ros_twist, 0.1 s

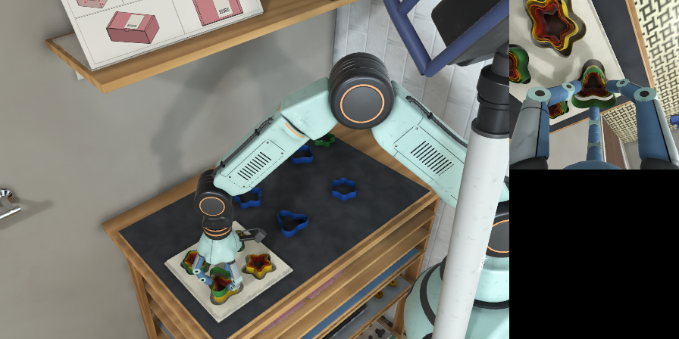R 376 378 930, 0 0 -100, -50 86 0, 43, tips 0 -30 146, 25 14 147, -26 15 146. Base. Camera -255 777 1823, 61 -49 -62, -64 -77 -3

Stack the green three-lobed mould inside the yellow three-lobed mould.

twist: {linear: {x: 0.005, y: 0.003, z: -0.005}, angular: {x: 0.04, y: -0.04, z: -0.04}}
gripper: {position: 0.028}
thumb: {thumb_x: 0.000, thumb_y: 0.000, thumb_z: 0.000}
index: {index_x: 0.000, index_y: 0.000, index_z: 0.000}
middle: {middle_x: 0.000, middle_y: 0.000, middle_z: 0.000}
cmd_vel: {linear: {x: 0.000, y: 0.000}, angular: {z: 0.00}}
